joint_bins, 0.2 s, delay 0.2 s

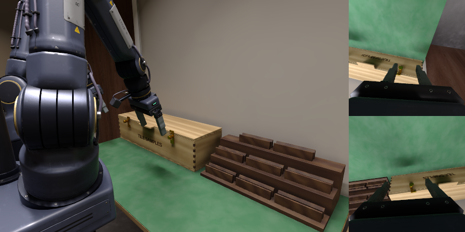R joints -70 33 -44 127 -3 17 33, 380 -45 192, 35 8 -94, 0 100 8, 100. L joints -35 23 -77 122 -133 -38 106, 383 348 192, 34 -16 -93, 0 99 -17, 50. Torso joints 572. Base. Camera -38 -610 412, 66 71 -25, 73 -68 -3

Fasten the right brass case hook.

done
